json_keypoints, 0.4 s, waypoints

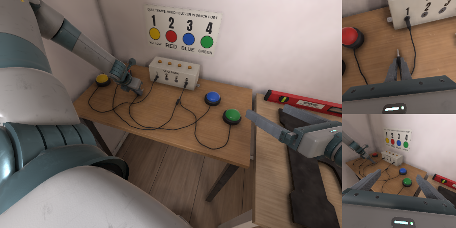R 537 26 281, 49 78 -39, 81 -57 -12, 128. L 521 626 19, 45 14 -88, 28 -96 -1, 13. Base. Camera 114 52 641, 49 41 -77, 64 -77 0
{"right": {"points": [479.0, -67.7, 328.1, 477.0, 68.1, 290.3, 597.5, -15.9, 271.9]}, "left": {"points": [466.9, 608.9, 125.3, 525.4, 609.9, 19.3, 516.2, 641.1, 19.5]}, "base": [0.0, 0.0, 0.000]}

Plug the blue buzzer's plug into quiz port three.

{"right": {"points": [479.2, -67.5, 328.3, 477.2, 68.3, 290.3, 597.6, -15.8, 272.0]}, "left": {"points": [477.6, 591.8, 163.3, 534.5, 598.8, 57.4, 528.8, 618.1, 57.5]}, "base": [-0.1, 0.0, 0.000]}
